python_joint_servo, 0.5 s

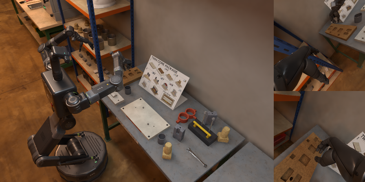R joints 100 4 -86 65 63 -73 54, 622 67 983, 0 -1 -100, 98 18 0, 17, tips 15 31 125, 24 63 125, 6 63 125, -10 40 66, -21 39 60. L joints 83 86 -43 113 97 -86 11, 397 390 1097, 0 0 -100, -95 31 0, 96, tips 15 12 123, 21 -106 124, 4 -106 125, -13 -107 122, -28 -104 102. Torso joints 242. Base. Camera -173 -1274 2185, 41 60 -69, 83 -56 0
right.servo_j([1.740, 0.062, -1.497, 1.138, 1.097, -1.281, 0.946])
right.gripper.move(0.017)
right.move_thumb(0.015, 0.031, 0.125)
right.move_index(0.024, 0.063, 0.125)
right.move_middle(0.006, 0.063, 0.125)
right.move_ring(-0.010, 0.040, 0.066)
right.move_little(-0.021, 0.039, 0.060)
left.servo_j([1.457, 1.498, -0.749, 1.976, 1.686, -1.506, 0.196])
left.gripper.move(0.096)
left.move_thumb(0.015, 0.012, 0.123)
left.move_index(0.021, -0.106, 0.124)
left.move_middle(0.004, -0.106, 0.125)
left.move_ring(-0.013, -0.107, 0.122)
left.move_little(-0.028, -0.104, 0.102)
torso.move(0.242)
base.move(0.000, 0.000, 0.000)

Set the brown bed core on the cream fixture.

right.servo_j([1.653, -0.036, -1.542, 0.985, 0.997, -1.254, 1.071])
right.gripper.move(0.047)
right.move_thumb(0.015, 0.016, 0.125)
right.move_index(0.024, 0.078, 0.125)
right.move_middle(0.006, 0.078, 0.125)
right.move_little(-0.021, 0.040, 0.060)
left.servo_j([1.457, 1.497, -0.749, 1.976, 1.686, -1.506, 0.198])
